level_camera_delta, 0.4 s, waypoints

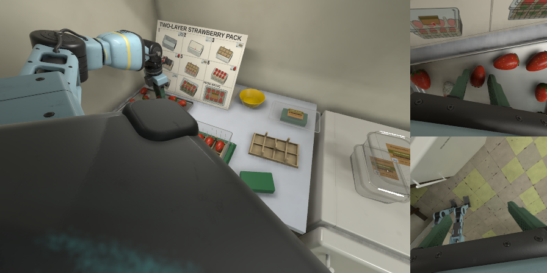R 426 326 -225, 0 100 0, 60 0 -80, 110. L -207 498 667, 0 100 1, 66 0 -75, 37. Base. Head 53 50. Camera 526, 0 76 65, 100 0 0

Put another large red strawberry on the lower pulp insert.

R500500500 L500502500500501500496 B500500499
